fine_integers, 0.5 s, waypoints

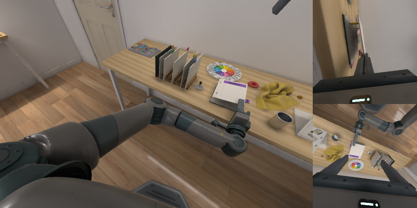R 555 -199 435, 27 18 -94, -3 98 18, 128. L 647 -248 56, 98 -21 -1, 3 10 99, 3. Base. Head 19 49. Camera 129 23 510, 62 21 -76, 32 -95 0
55485,-19924,43519,-78,28517,2686,12800,64701,-24790,5578,12382,11132,9747,309,0,0,0,3292,8544

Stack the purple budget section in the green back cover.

55477,-19930,43521,-81,28518,2667,12800,64823,-24776,4800,12370,11122,9754,9,17,5,4,3292,8544
